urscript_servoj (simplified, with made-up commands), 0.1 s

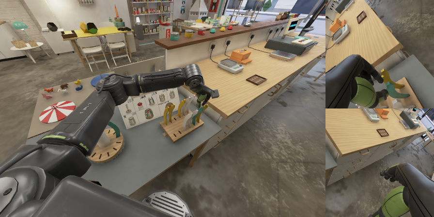R joints -5 102 45 129 93 -93 58, 350 -342 1196, 1 0 -100, 97 -25 1, 96, tips 15 -12 123, 21 106 124, 4 106 125, -13 107 122, -28 104 102. L joints 85 16 -81 84 66 -64 30, 557 -51 1010, 2 1 -100, -76 65 -1, 6, tips 15 -32 124, 15 -62 126, 6 -43 74, -10 -40 66, -21 -39 60. Torso joints 439. Base. Head 17 46. Camera 100 21 1409, 67 21 -72, 30 -96 0
right: servoj([-0.0883, 1.7788, 0.7887, 2.2484, 1.6156, -1.6269, 1.0199])
right: rq_move(0)
right: set_thumb([0.015, -0.012, 0.123])
right: set_index([0.021, 0.106, 0.124])
right: set_middle([0.004, 0.106, 0.125])
right: set_ring([-0.013, 0.107, 0.122])
right: set_little([-0.028, 0.104, 0.102])
left: servoj([1.4845, 0.2822, -1.4204, 1.4620, 1.1498, -1.1130, 0.5170])
left: rq_move(239)
left: set_thumb([0.015, -0.032, 0.124])
left: set_index([0.015, -0.062, 0.126])
left: set_middle([0.006, -0.043, 0.074])
left: set_ring([-0.010, -0.040, 0.066])
left: set_little([-0.021, -0.039, 0.060])
set_torso([0.439])
set_base([0.000, 0.000, 0.0000])
set_head([0.2998, 0.7988])

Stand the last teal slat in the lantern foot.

left: servoj([1.4437, 0.2853, -1.4371, 1.4645, 1.1099, -1.0818, 0.5264])
left: rq_move(240)
left: set_thumb([0.015, -0.031, 0.124])
set_head([0.2976, 0.7994])
